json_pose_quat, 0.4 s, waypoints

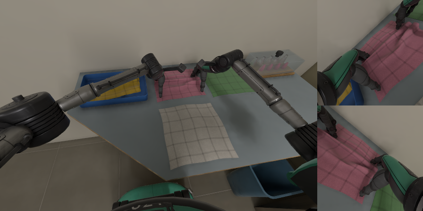R 598 -295 16, -2 7 -100, 100 9 -2, 96, tips 15 -12 123, 21 103 125, 4 108 125, -13 107 121, -27 101 104. L 588 -101 16, -3 -8 -100, -98 19 1, 96, tips 15 12 123, 21 -106 124, 4 -107 125, -12 -107 122, -28 -105 102. Base. Head -9 46. Camera 131 -12 471, 60 -10 -80, -15 -99 2
{"right": {"position": [0.598, -0.295, 0.016], "rotation": [0.033, -0.673, -0.739, -0.019], "gripper": 0.096, "thumb": [0.015, -0.012, 0.123], "index": [0.021, 0.103, 0.125], "middle": [0.004, 0.108, 0.125], "ring": [-0.013, 0.107, 0.121], "little": [-0.027, 0.101, 0.104]}, "left": {"position": [0.588, -0.101, 0.016], "rotation": [0.039, 0.635, -0.771, 0.022], "gripper": 0.096, "thumb": [0.015, 0.012, 0.123], "index": [0.021, -0.106, 0.124], "middle": [0.004, -0.107, 0.125], "ring": [-0.012, -0.107, 0.122], "little": [-0.028, -0.105, 0.102]}, "base": [0.000, 0.000, 0.000], "head": [-0.150, 0.801]}

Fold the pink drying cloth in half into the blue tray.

{"right": {"position": [0.592, -0.295, 0.014], "rotation": [0.037, -0.673, -0.739, -0.016], "index": [0.021, 0.105, 0.124], "middle": [0.004, 0.100, 0.126], "ring": [-0.012, 0.107, 0.122], "little": [-0.029, 0.105, 0.102]}, "left": {"position": [0.577, -0.100, 0.014], "rotation": [0.043, 0.636, -0.770, 0.018], "middle": [0.004, -0.100, 0.127], "ring": [-0.013, -0.107, 0.122]}, "head": [-0.153, 0.801]}
